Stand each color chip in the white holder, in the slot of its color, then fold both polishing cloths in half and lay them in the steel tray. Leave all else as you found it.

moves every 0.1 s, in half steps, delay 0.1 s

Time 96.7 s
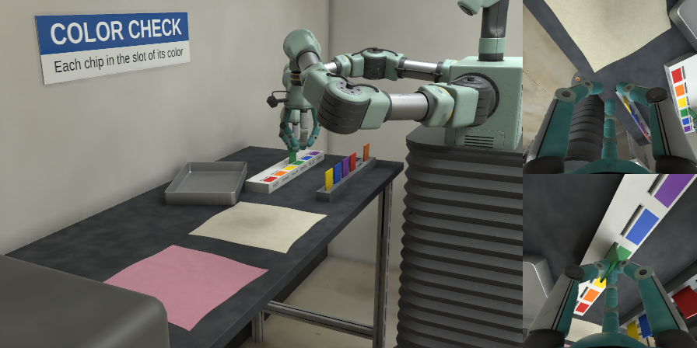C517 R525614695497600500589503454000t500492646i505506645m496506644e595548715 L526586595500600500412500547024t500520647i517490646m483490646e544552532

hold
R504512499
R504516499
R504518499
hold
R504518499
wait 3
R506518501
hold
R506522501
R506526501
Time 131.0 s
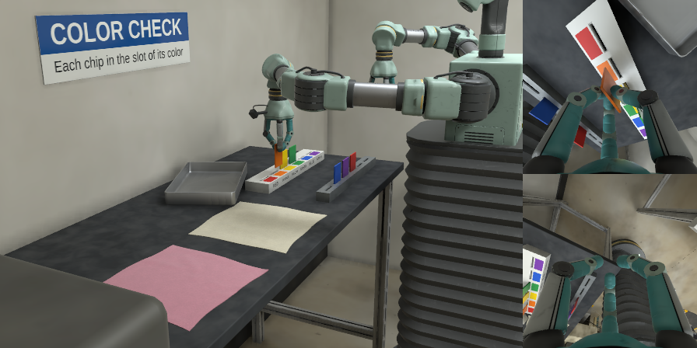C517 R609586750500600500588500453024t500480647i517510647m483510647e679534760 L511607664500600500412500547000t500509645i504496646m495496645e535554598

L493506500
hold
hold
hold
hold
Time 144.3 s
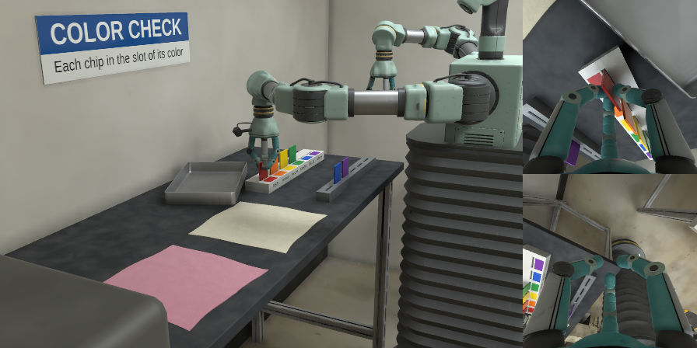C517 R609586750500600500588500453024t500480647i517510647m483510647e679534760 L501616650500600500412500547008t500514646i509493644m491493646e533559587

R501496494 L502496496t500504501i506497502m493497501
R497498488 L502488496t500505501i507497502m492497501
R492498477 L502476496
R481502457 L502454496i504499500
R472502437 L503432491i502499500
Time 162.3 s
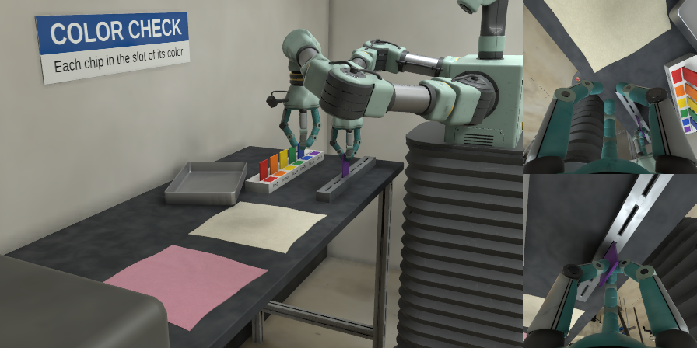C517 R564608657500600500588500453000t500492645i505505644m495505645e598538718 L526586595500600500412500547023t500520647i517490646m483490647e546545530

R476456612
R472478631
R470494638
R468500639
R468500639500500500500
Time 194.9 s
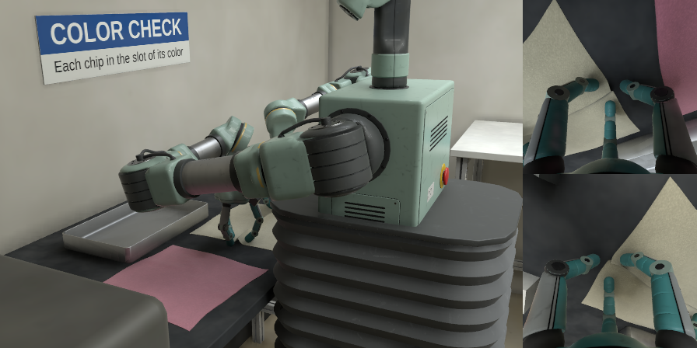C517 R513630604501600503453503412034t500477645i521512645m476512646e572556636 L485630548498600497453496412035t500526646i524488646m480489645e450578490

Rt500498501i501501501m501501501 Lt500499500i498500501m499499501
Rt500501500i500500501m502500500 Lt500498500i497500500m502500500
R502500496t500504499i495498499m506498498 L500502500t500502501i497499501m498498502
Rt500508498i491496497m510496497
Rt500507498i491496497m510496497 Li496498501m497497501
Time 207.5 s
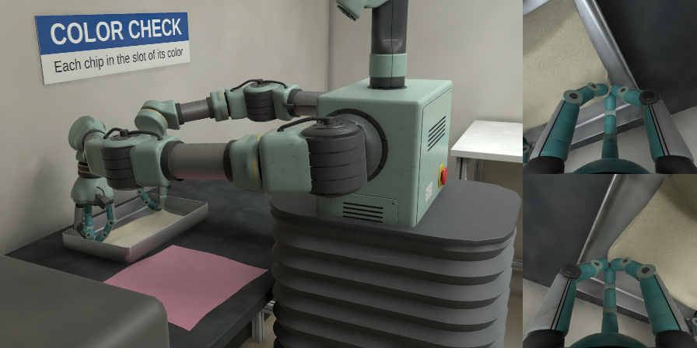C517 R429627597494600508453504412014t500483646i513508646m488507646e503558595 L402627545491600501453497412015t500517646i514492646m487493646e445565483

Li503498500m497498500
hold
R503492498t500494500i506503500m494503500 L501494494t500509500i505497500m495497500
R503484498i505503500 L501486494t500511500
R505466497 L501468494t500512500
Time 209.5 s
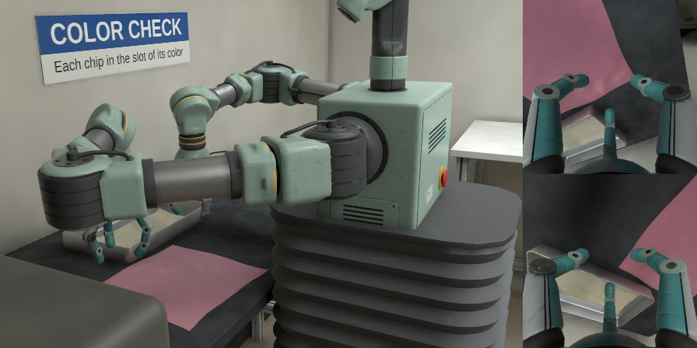C517 R465613544499600505448504415069t500457646i536521647m464521646e506548599 L432613490496600499448497414069t500542646i537479646m463479647e442561421

R576510394 L564508387
R564526412498502497500 L554526408498502497500
R547538437 L540538434498502497500
R527542465 L524540464
R513534487497502499500 L510532486
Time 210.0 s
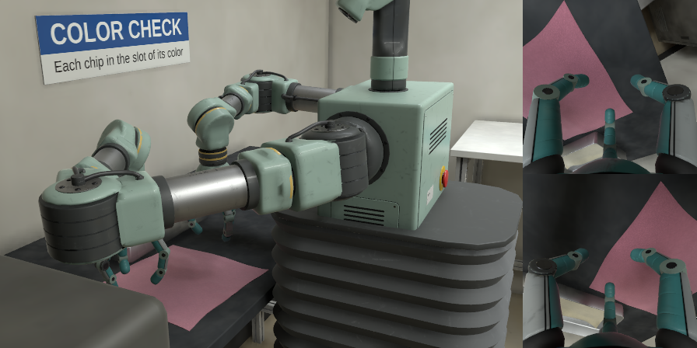C517 R477618527501600504447504415069t500457646i536521647m464521646e500554591 L442619472498600498447497415069t500542646i537479646m463479647e450563404

hold
L503506501
hold
R504498499
hold
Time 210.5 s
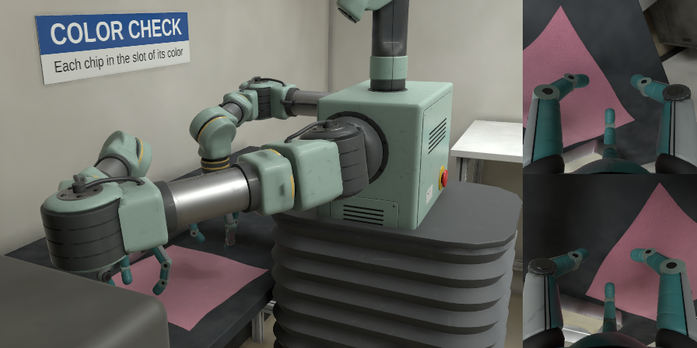C517 R477621527502600503446503416069t500457646i536521647m464521646e500556591 L443621472498600497447497416069t500542646i537479646m463479647e450564403

hold
hold
R502498503 L502498503
R501498504 L501496504
hold
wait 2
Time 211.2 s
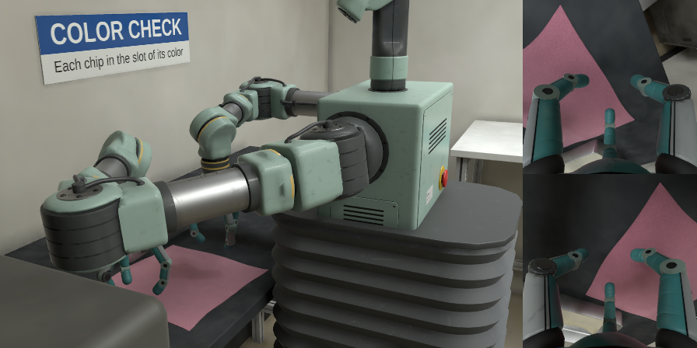C517 R477621527502600503446503416069t500457646i536521647m464521646e500556591 L442621472498600497447497415069t500542646i537479646m463479647e450564404

R502504503 L502504503
R503512505 L501512504
R503526508 L499526506500502500500
R502534511500502500500 L496536505
R502536511 L496536505
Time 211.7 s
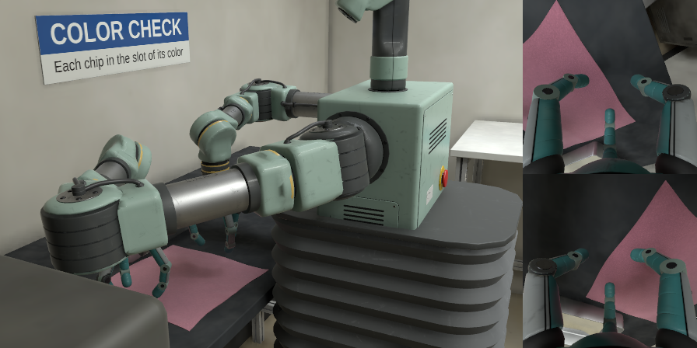C517 R477625528502600503446503416069t500457646i536521647m464521646e501559592 L442625473498600497446497416069t500542646i537479646m463479647e450566405

R503530508 L498530504500502500500
R502524506 L501522502
R502516503 L503516501
R503510501 L503510501
hold
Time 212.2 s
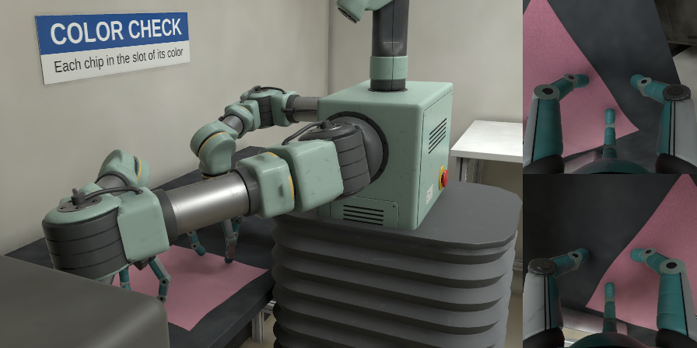C517 R477630529502600503446503416069t500457646i536521646m463521646e501562592 L441630473498600497445497416069t500542646i537479646m463479646e450569405

hold
R503502501i501500500
Ri500499500 L503502501m501500500
R503504501t500503500i495497500m505498500 Lt500496500i495502500m505502500
R502504499i498499500m503499500 Lt500497500i497501500m503501500
Rt500502500i497498500m504499500 L504502502i496501500m504502500
Rt500505500i492495499m509496499 L504504502498500501500t500495499i491504499m509505499
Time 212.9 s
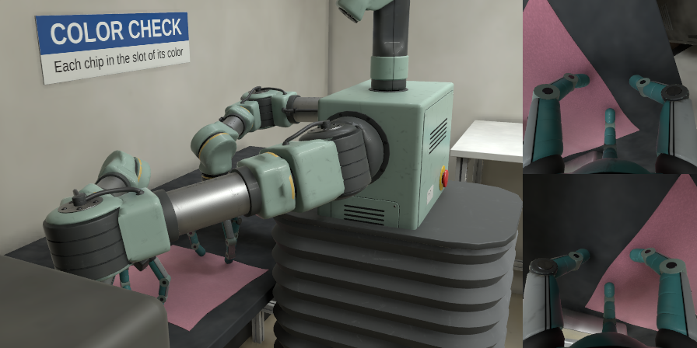C517 R477630529502600503446503416066t500460646i536520646m463520646e501563592 L441630473498600498445497416066t500540646i537480646m464480646e450569405

Rt500501500i498500500m502500500 Lt500499500i498500500m502500500
Rt500504499i493497499m507498499 Lt500496499i493502499m506502499
R501502502t500499500i498500500m501501500 Lt500502501i498499501m501499501
Rt500501501i497499501m502500501 Lt500500501i497500501m503500501
Rt500502500i496499500m504499500 Lt500498500i495501500m505501500
R500504500t500501500i497500500m502500500 L503504501t500499500i497500500m503500500
Rt500502499i496499499m504499499 Lt500497499i495501499m505501499
Rt500501500i496499500m503500500 Lt500499500i499498500m504501500
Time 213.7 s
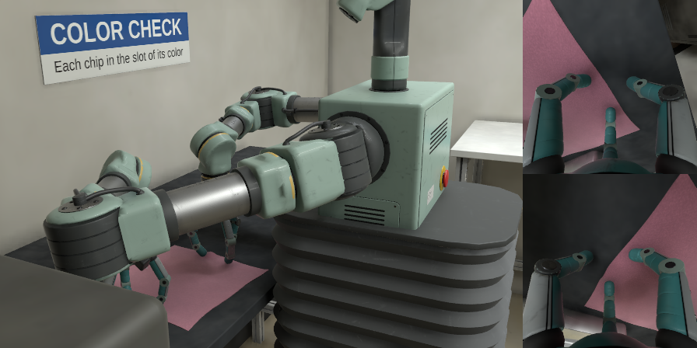C517 R477630528502600502446503416060t500464646i536518646m467518646e501563592 L441630474498600498445497416060t500535646i535482646m465482646e450569405

Rt500502500m504499500 Lt500498499i495501499m505501499
R502502499t500505499i491497499m508497499 L503504501t500501500i496500500m501498500
Rt500500501i497501500m502501500 Lt500499500m504500500
Rt500503500i493498499m506498499 Lt500496500i492502499m508503499
Rt500499501i499502501m500501501 Lt500492498i488505497m513505497
Rt500498500i496500501 Lt500492498i487505497m513506497
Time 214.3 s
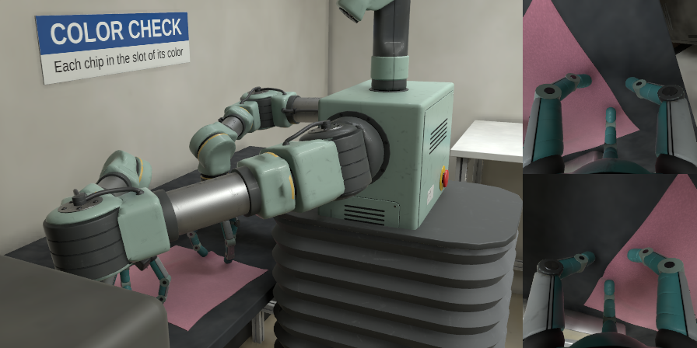C517 R477630528502600502446503416054t500467646i534517646m469517646e501563591 L441630474498600498445497416056t500532646i533483646m467483646e449569406

Ri495501501m500502501 L504502499t500502501i501498501m500499501
R503504501 Lt500508502i505497502
Ri494501500 Lt500508502i506496503m494496503
Ri494501500 Li505497503m495495503
Rt500501500i496500500m502500500 Lt500499500i504498502m496496502
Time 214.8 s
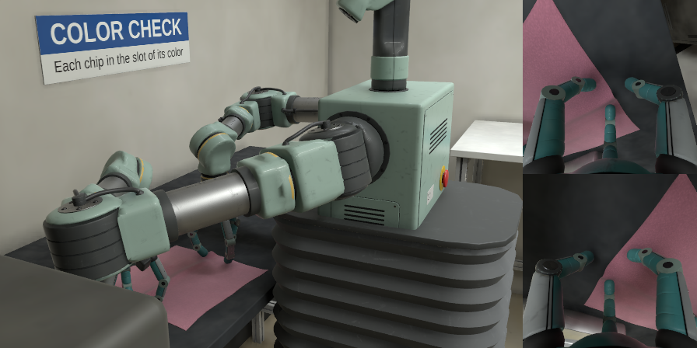C517 R477630528502600502446503416056t500465646i533517647m469517647e501563592 L442630474498600497445497416050t500535646i527484645m472485645e449569406

Rt500504499i493498498m507497498 Li504498502m496496502
R500504500t500501500i496500500m503500500 L504502502i505498502m496496502
Rt500504499i492497498m507497498
Rt500500501i498501500m501500500 Lt500498500i500501501m501500501
Rt500503499i493499499m505498499 Lt500495499i494503499m506503499
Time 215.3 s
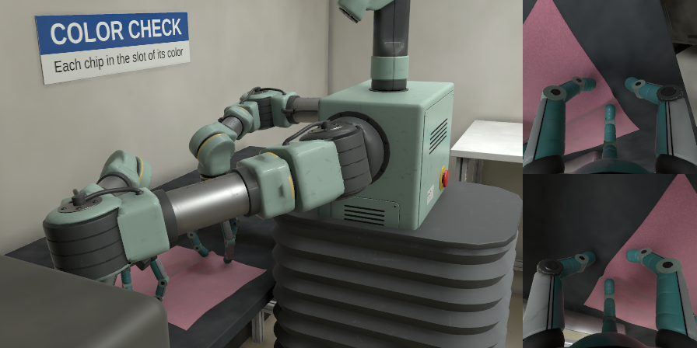C517 R477630528502600502446503416050t500468646i532516646m473515646e501563591 L442630474498600497445497416048t500533646i527484646m473485646e449569406

R501502502t500500501i498501500m501500500 L506504501t500499500i499501500m502500500
Rt500504499i493498499m505498499 Li501499501m499498501
Rt500500501i497501500m501500500 Li502498501
Rt500504499i493498499m505497499 Li502497501m499496501
Rt500500501i498501500m500500501 Lt500499500i498500500m503499500
R500502500t500504499i493499499m504497499 L504504502t500495499i494503499m507502499
Rt500501500i498501500m500500501 Lt500499500i499500500m502499500
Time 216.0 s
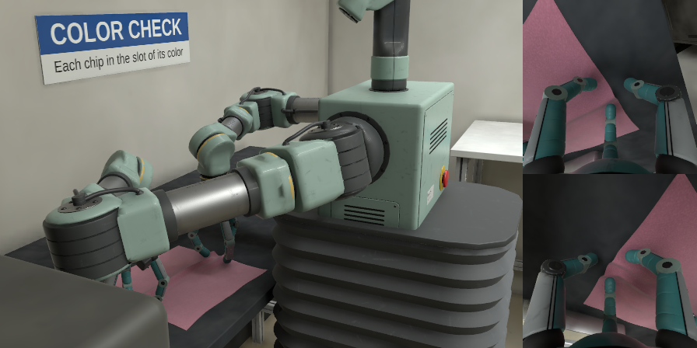C517 R476630528502600502446503416046t500471646i531516646m475515646e501563591 L442630474498600498445497416046t500532646i526486646m473486646e449569406

Rt500504499i493498499m505497499 Lt500496499i494502498m507502498
Rt500497501i497500501m498501501 Lt500501501i500498501m500497501
Rt500498501m500500501 Lt500499500i498499500m502499500
R503502501i497500501 L506502501t500497499i495502499m506501499
Ri496500501 Lt500499500i500499500m501499500
Lt500497499i496502499m506501499
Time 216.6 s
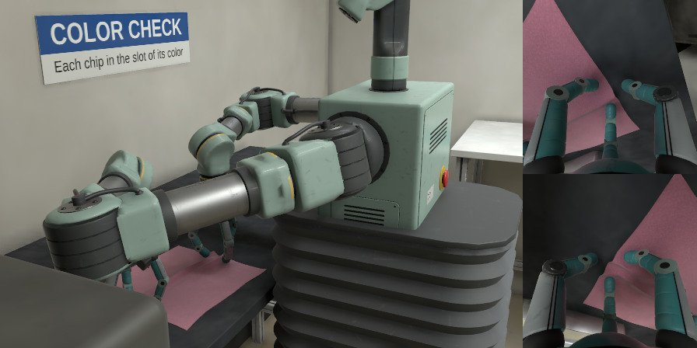C517 R476630528502600502446503416044t500471647i529515646m475514646e501563591 L442630475498600498445497416038t500527645i523488645m475488645e449570406

Rt500503500i497500500m502499500 L504502499t500502501i501498501m501498501
R502504499t500506498i493498498m507497498 Lt500499500i498500500m503499500
Rt500501500i495499500m502500500 L504502499t500500501i500499501m502499501
Rt500501500i497500500m502500500 L506502501t500499500i499500500m503499500
Rt500503500i493498499m505498499 Lt500496499i494502499m507502499
R501504502t500501500i497501500m502500500 Lt500499500i500499501m501498501
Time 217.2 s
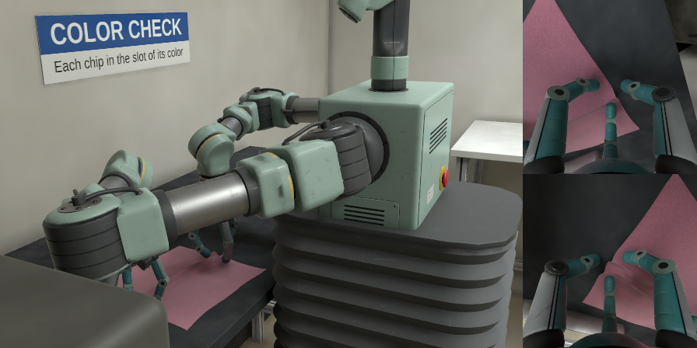C517 R476630527502600502446503416039t500475646i527514646m477512646e500563591 L442630475498600498445497416038t500527646i523488645m475488646e449570406

Rt500504498i493498498m506497498 Lt500497499i496501499m505500499
Rt500500501i498501500m501500500 Lt500501501i501499501m501498501
Rt500503499i494499499m505498499 Lt500498499i496501499m506500499
R501502502t500505498i490497497m508496497 L506502501t500501501i500499501m502498501
Rt500499501i500503501m498501501 Lt500497499i496501499m506501499
Rt500500501i498500500m501499500 Lt500494498i492504497m510503497
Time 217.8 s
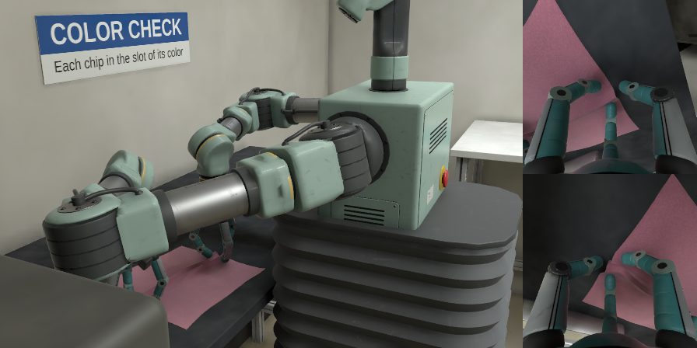C517 R476631527502600503446503416027t500480645i523512644m483510644e500563590 L442630475498600498445497416033t500524646i521489645m476489646e449570407

Rt500495502i499500502m495502502 Lt500501501i501499501m501498501
Rt500498501i499500502m497501502 Lt500499500i499500500m504500499
R502502499 Lt500503502i504498503m497497502
Ri498499501 Lt500499500i499500501m502499501
Rt500504499i497499500m502499500 Lt500496499i495503499m506502499
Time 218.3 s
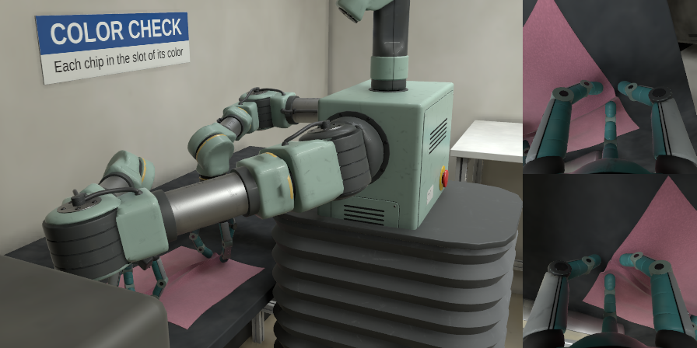C517 R476630527502600503446503416030t500476647i522512646m482510645e500563590 L442630475498600498445497416028t500523646i517490645m479489645e449570407

R500502500t500502500i499500501m500501501 L506502501t500499500i502499501m502500501
Rt500502499i499501500m500501500 Lt500499500i500500501m502499500
Rt500504498i494498498m504498498 L506502501t500497499i496502499m506502499
Rt500501500i500502501m499501501 Lt500501501i502499501m500498501
R500502500t500503499i496499499m503499499 L506500501t500498499i498501499m504500499
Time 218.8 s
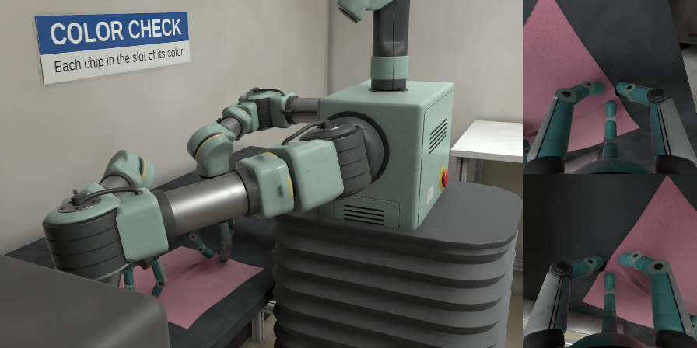C517 R476630527502600503446503416025t500481646i522511645m484509645e500563590 L442630475497600498445497416023t500520646i515492645m480491645e449570407

Rt500499502i502503502m499501502 Lt500501502i503498502m498497502
R500500500t500501500i497500500m501500500 L506500501t500499500i499500500m503499500
Rt500499501i498502501m499501501 Lt500496498i495503498m507502498
Ri497501501m499501501 Lt500500501i502498501m502499501
Ri497501501 Lt500499500i501499500m501498500
Rt500501500i496500501m501500501 Lt500497499i498501499m503500499
Ri496500501m501500501 Lt500501500i503498501m498497501
R500502500i495500500 L504498502t500498499i499501500m503500500
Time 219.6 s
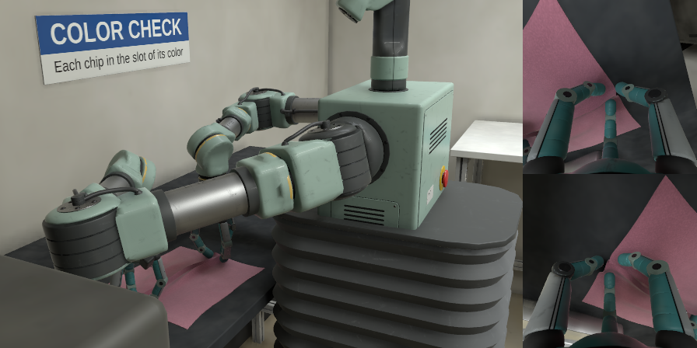C517 R476630526502600503446503416024t500481646i521509647m484509646e500563590 L443631475498600497445496416018t500516645i513492644m483491645e449570407

Rt500503499i496500499m503499499 L504498502t500496498i495503498m507502498
Rt500506498i491498497m507496497 Lt500493497i492504497m509504497
Rt500501500i495500499m503499499
Rt500503499i492498498m505497498 Lt500496499i496502498
R500498500t500496501i497501501m496503501 L504494502m503502499
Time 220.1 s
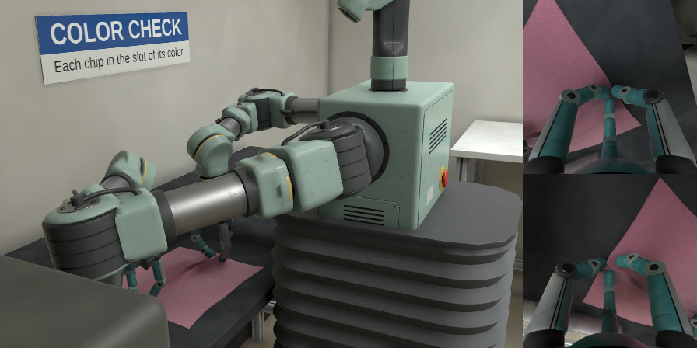C517 R476630526502600503446503416016t500485646i518508645m488506645e500563590 L443631476498600497445496416005t500511643i507495642m490494643e449570408

R497496499t500497501m496503502 L505494504t500498500
Ri498502502 L506492506i500501501m501501500
R498494497 L504492507t500501501i501499502m499500501
Ri498503501 Li502499502m498499501
Lt500502502i503498502m497498502
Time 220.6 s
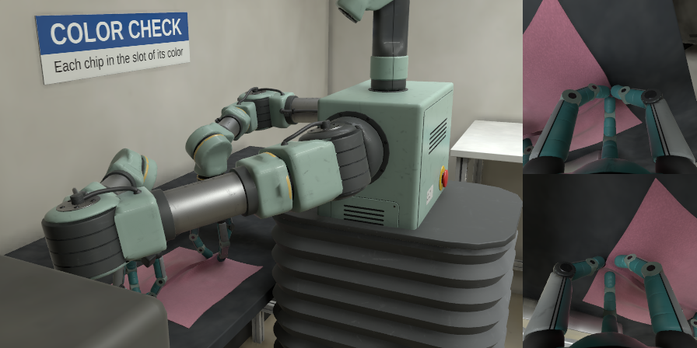C517 R475630526502600503446504416019t500482646i515508647m485509647e499562589 L443630476498600497445496416006t500511644i508495644m490494643e448570408

hold
Rt500504500i495498500m504498500 Lt500500501i501500501m499500501
Rt500505500i495496500 Lt500496498i495503498m505503498
Rt500505500i495496499m505497500 Lt500499501i500500502m500500502
Rt500505500i494495499m505497500 Lt500498502i499500502m501500502
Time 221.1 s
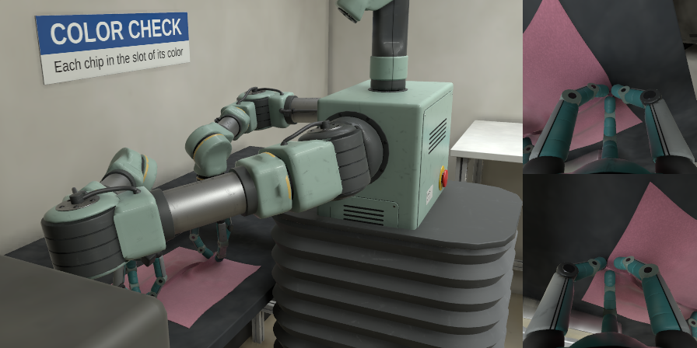C517 R475630526502600503446504416011t500487647i511507647m488507647e499562589 L443630476498600497445496416005t500510645i508496644m490494644e448570408

Rt500505500i494496499m505497500 L503498501t500499502i500500502m500500502
Rt500505500m505497500 Lt500496501i497502501m503502501
Rt500506499m507496499 Lt500494500i496502500m504502500
Rt500503498i497498498m504497498 Li495503500m505503500
Rt500507496i491495495m509495495 Lt500492499i495503500m505504500
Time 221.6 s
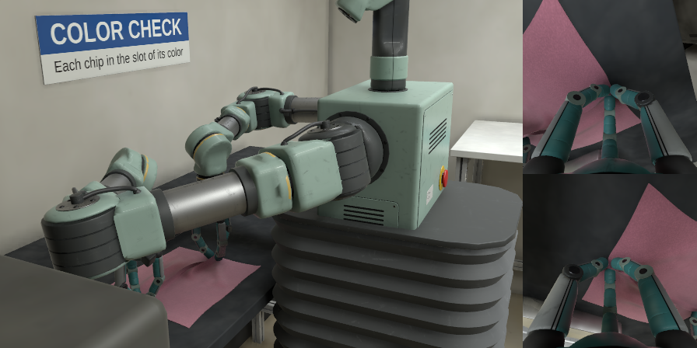C517 R475629526502600503446503416006t500489648i509505648m490506649e499562589 L443630476498600497445496416003t500509648i507496647m490494648e448570408

R503500501t500510495i487492493m513492492 Lt500497498i494503499m506504499
R502498499t500513494i484491491m515491491 Lt500494498i496502498m504503498
R502496499 L503498498t500490495i490505494m509506494
R502494499 L503496498t500486494i487507492m514508492
R502492499 L503492498t500485493i485508491m515510491
R503488501 L503490501t500486493m515510491
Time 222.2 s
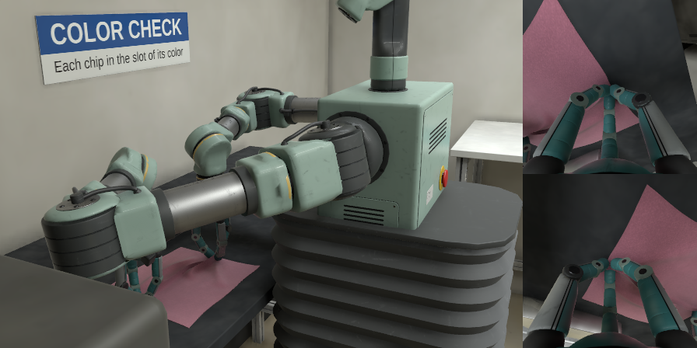C517 R475629525502600503446504416005t500490647i508505648m491506648e499562588 L443629476498600497445496416000t500506648i506497648m491493648e448569408

R503484501 L503484501
R503478501 L503480501
R503472501 L503470501
R503464501 L503464501
R503462501 L503462501
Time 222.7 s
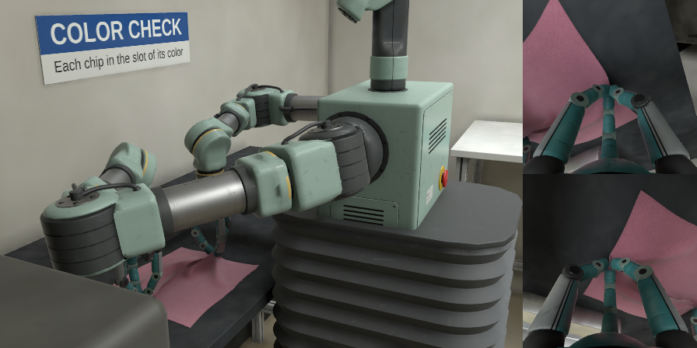C517 R475626525502600503446504416004t500490647i508505648m491506648e499559589 L443626476498600497445496416000t500506648i506497648m492493648e448567408

R503466501 L503464501
R503476501
hold
L504494502
hold
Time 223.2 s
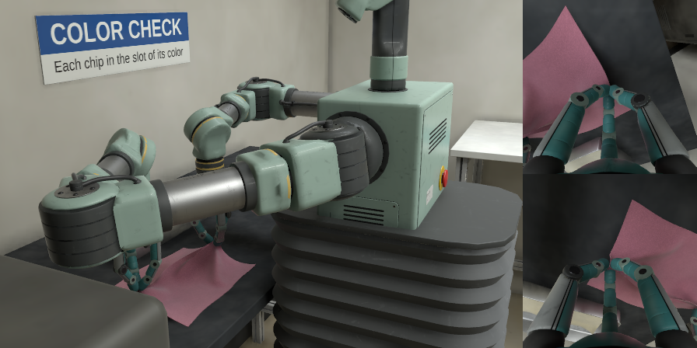C517 R475621525502600503446504416004t500490647i508505648m491506648e499556589 L443621476498600497445496416000t500506648i506497648m492493648e448565408

hold
L503496501
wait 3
R503488501 L503488501
R504474502 L503474501
R503448501 L503448501
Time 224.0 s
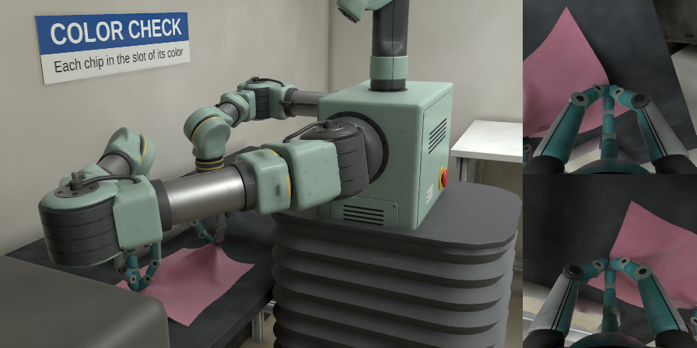C517 R475620525502600503446504416004t500490647i508505648m491506648e499555589 L443620476498600497445496416000t500506648i506497648m492493648e448564408

R504426502 L503426501
R502404503 L504404502
R504392509 L506392508
R507396532500498500500 L511396531500498500500
R511410560500496500500t500511495 L517410558500496500500
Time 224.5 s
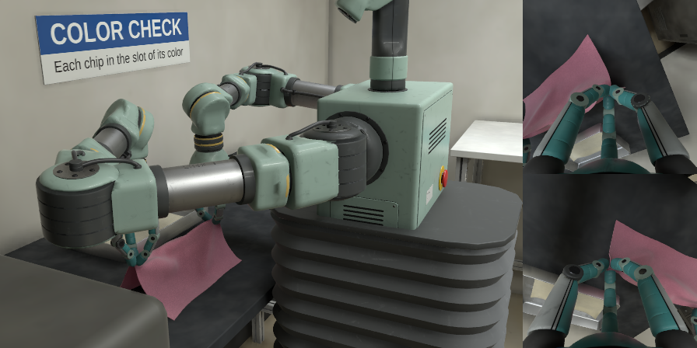C517 R475604526502600503446503416004t500490647i508505648m491506648e501543590 L443604477498600497445497416000t500506648i506497648m492493648e447555410

R517442594500494500500 L526440589498494501500
R518468618500494500500 L530466610498494501500
R519486629500492500500 L532486620500492500500
R520494631500492500500 L533494625500492500500
R516496629500492500500 L531498621500492500500
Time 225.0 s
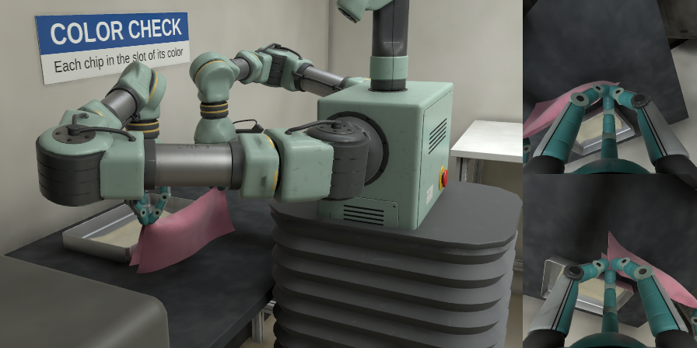C517 R477594546501600503449503414004t500490647i508505648m491506648e515537606 L448594496498600497449496414000t500506648i506497648m492493648e440551433

R510500626502492499500 L524500619500492500500
R490506615 L501506610
R466514600502496499500 L475514596
R441522578 L445524576
R425528560 L425530557503498501500
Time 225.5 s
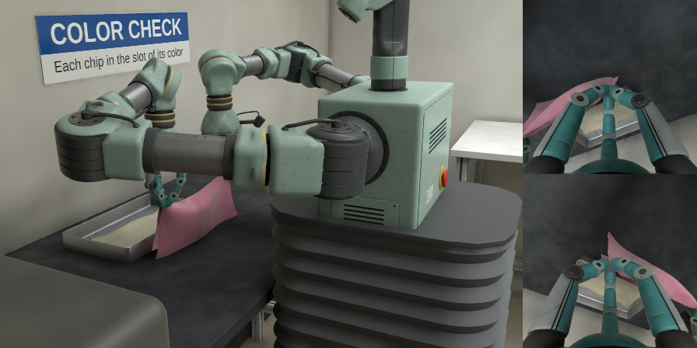C517 R475596570502600503453503412004t500490647i508505648m491506648e526537616 L449596519498600496453496412000t500506648i506497648m492493648e438551454

R420534546 L419536544
R423538539 L422538538
R428542536 L428542536
R432544536 L431544537
R432546536501500504500 L432544536501500504500
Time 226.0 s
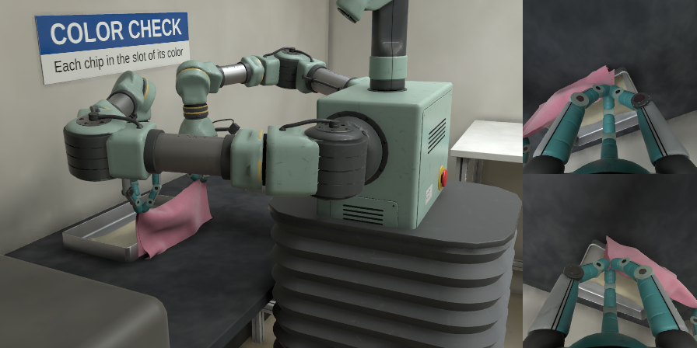C517 R459604580503600503453504412004t500490647i508505648m491506648e519542612 L433604528499600497453497412000t500506648i506497648m492493648e439554461

R434542534502500506500 L434542534502500506500
R436538533504500509500 L436536533504500509500
R437534532507500510500 L437534532507500510500
R441532530507500510500 L442532529507500510500
R445530529507500510500 L446532527504500509500
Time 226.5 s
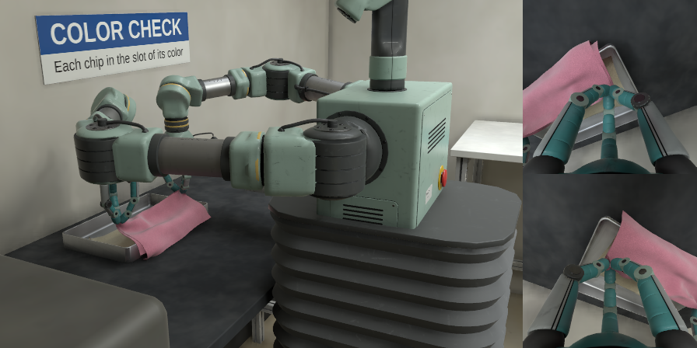C517 R445613587498600505453504412004t500490647i508505648m491506648e513548607 L419613536495600499453496412000t500506648i506497648m492493648e440559469

R452530525 L452528525503500508500
R458528523502500506500 L458528523
R463528520 L463528520502500503500
R465528519 L465528519
R465528516 L466528518
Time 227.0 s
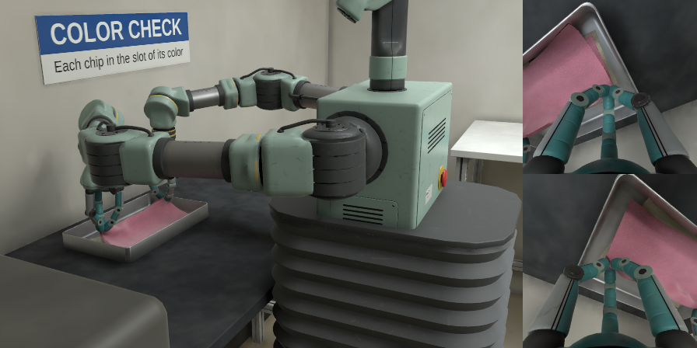C517 R435619593495600507453503412004t500491647i508505648m491506648e508554601 L409619541491600500454496412000t500506648i506497648m492493648e442562476

R466528518 L466526518
R471524514 L470524516
R477518513 L476520511
R487510506 L486510507
hold
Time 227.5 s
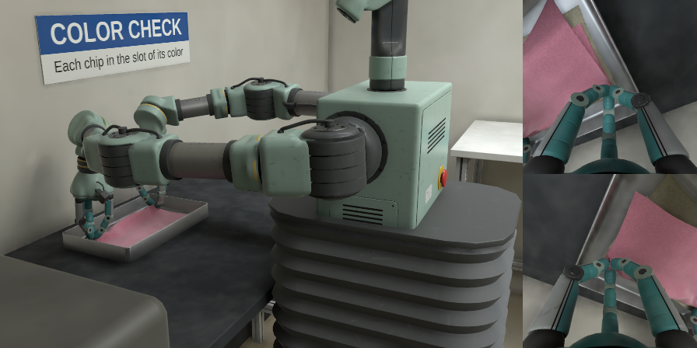C517 R428625596494600507453503412004t500491647i508505648m491506648e502558594 L402625544491600500454496412000t500506648i506497648m492493648e445565484

L502498499
R503498498501500502500
hold
R504498499
hold
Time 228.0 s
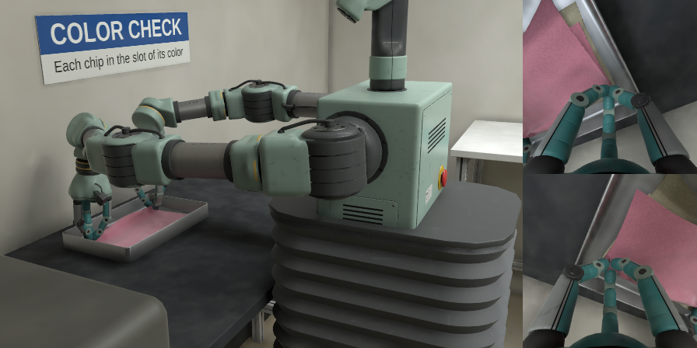C517 R428625596494600507453503412004t500491647i508505648m491506648e502558594 L401625545491600501454496412000t500506648i506497648m492493648e445565485

hold
hold
hold
R505494497 L504496495
R507494496 L506496494
hold
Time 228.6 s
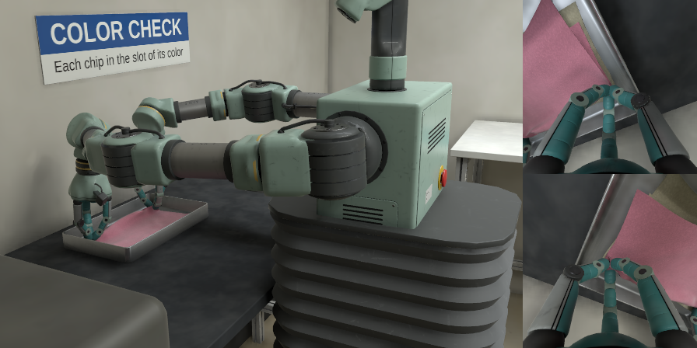C517 R428625596494600507453503412004t500491647i508505648m491506648e502558594 L401625545491600501454496412000t500506648i506497648m492493648e445565484

L504496495
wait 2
R503498498t500509495i487492492m513492492 Lt500489494i487507492m513510492
Rt500502497i495497495m505496495 Lt500499496i496502495m505505495
Rt500492499i505503498m495502498 Lt500510498i507495498m495499498
Rt500489500i510506499m491505499 Lt500515499i512492499m490496499
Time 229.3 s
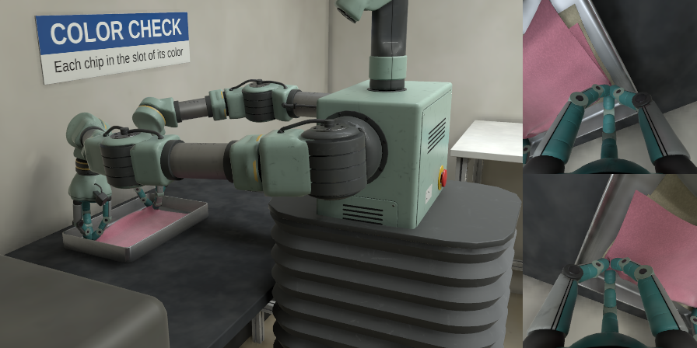C517 R428625596494600507453503412006t500489646i509505647m490506647e502558594 L401625544491600501454496412002t500508646i507497646m491494647e445565484

Rt500489501i511507500m491505500 Lt500514500i513491500m489495499
Rt500494500i507504500 Lt500508500i509495500m493496500
Ri503501500m498501500 Lt500502500i503498500m497499500
hold
R504492499t500495500i505503500m495503500 L503494498t500507500i505497500m495497500
R504484499 L503486498m495497500
